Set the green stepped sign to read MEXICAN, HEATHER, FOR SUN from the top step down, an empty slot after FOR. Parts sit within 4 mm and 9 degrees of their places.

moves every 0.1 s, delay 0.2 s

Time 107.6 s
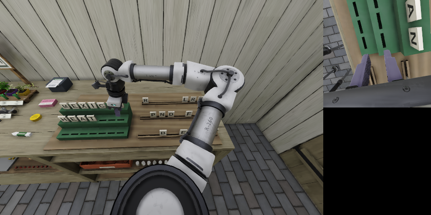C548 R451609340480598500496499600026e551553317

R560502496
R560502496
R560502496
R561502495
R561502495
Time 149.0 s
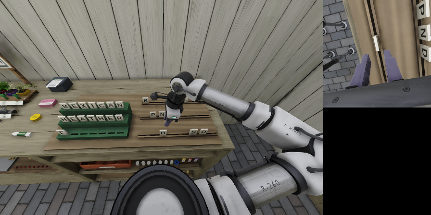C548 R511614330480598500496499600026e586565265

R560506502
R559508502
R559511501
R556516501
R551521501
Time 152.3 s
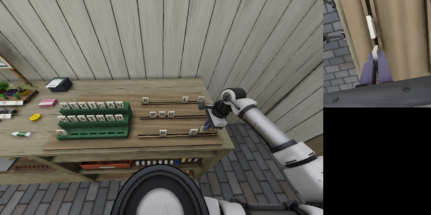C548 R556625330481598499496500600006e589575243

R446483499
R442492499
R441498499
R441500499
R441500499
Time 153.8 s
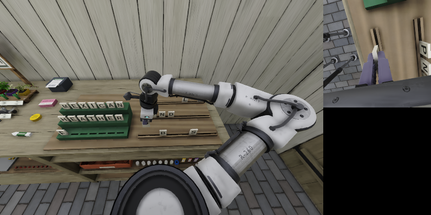C548 R473614329481598499496500600006e568555301

R442500499
R442499499
R441499499
R441500499
R441501499
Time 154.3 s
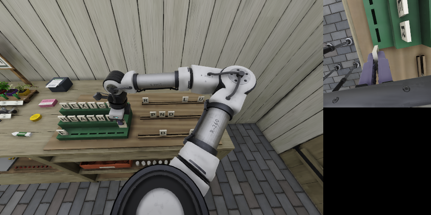C548 R443613328481598499496500600006e542549322

R442501499
R442501499
R442503499
R442505499
R442507499
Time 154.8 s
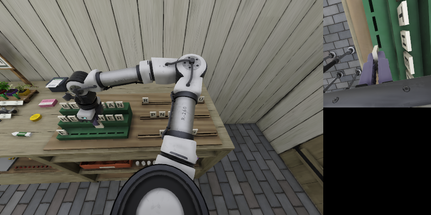C548 R411614327481598499496500600006e513548332

R443510500
R445516500
R451522500
R467524500501500500500
R482521500
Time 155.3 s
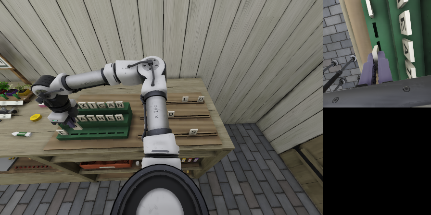C548 R385619327481598499496501600006e485554334

R494513501
R499506501
hold
hold
hold
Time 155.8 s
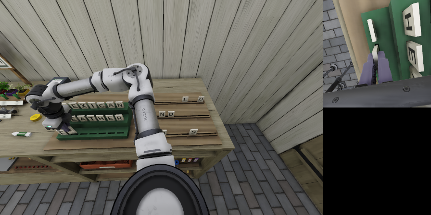C548 R378626326480598500496500600006e480557334

R500504500
R499508501
R499511500
R499511500
R500512500
R500511500
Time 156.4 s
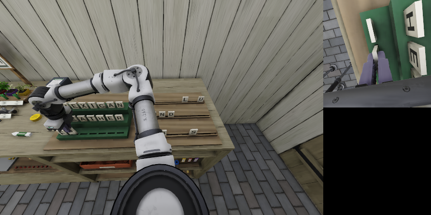C548 R378630327480598500496500600006e479559334

R500507500
R500503500
hold
hold
R500500500500500500520
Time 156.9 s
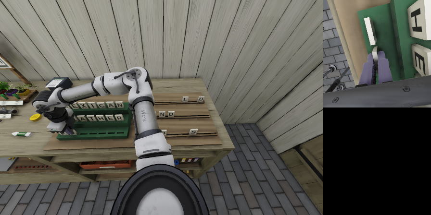C548 R378633327480598500496500600006e479561334

hold
hold
hold
hold
hold
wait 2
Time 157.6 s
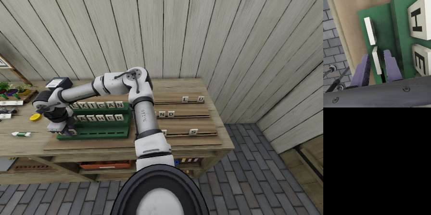C548 R378633327480598500496500600026e479561334

R500488500
R502475502
R511463508
R521459515
R531461521
R537467526
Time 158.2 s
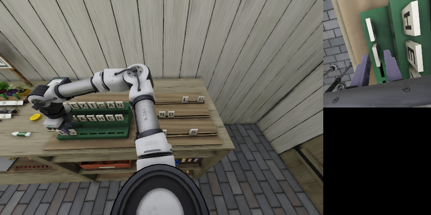C548 R380623328480598500496500600026e484555334

R541474529
R542477531
R543480532
R543481533
R543484534
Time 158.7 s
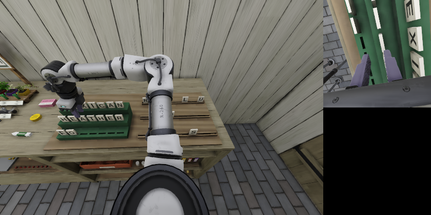C548 R399607342480598500496500600026e504549333

R543486534
R544491535
R545495535
R545501535
R545506534
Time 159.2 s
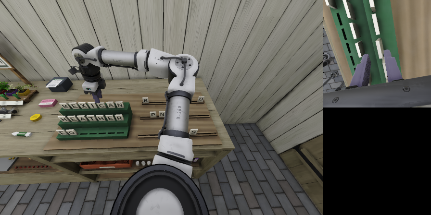C548 R422601359480598500496500600026e521549330

R545511533
R546515531
R546519530
R545522529
R543524528500500500500
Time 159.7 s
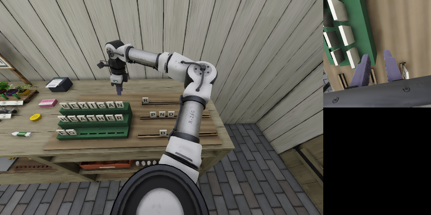C548 R447606377480598499496500600026e534555328

R541527527
R539531524
R534533521
R523531514
R511524508
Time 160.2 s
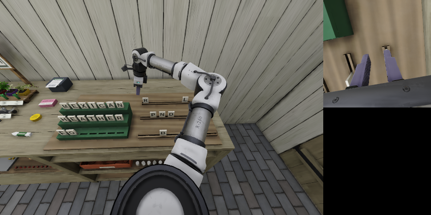C548 R467620390480598499496500600026e542565326

R504514503
hold
hold
hold
hold
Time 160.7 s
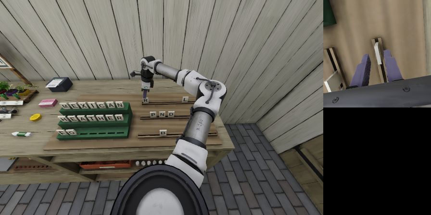C548 R470627392481598499496500600026e543568326

R500512500
R500523500
R500526499
R500520499
R500511500
hold
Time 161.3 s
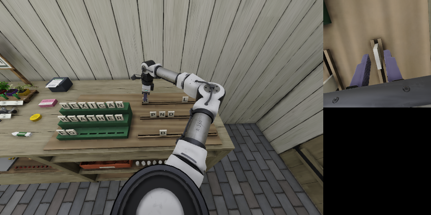C548 R470635392481598499496500600026e543572326

hold
R500500500500500500474
hold
hold
hold
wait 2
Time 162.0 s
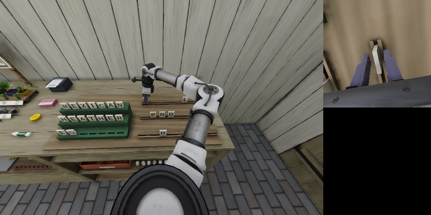C548 R470637392481598499496500600007e543573326

hold
hold
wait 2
R500487500
R499474499
R492459495
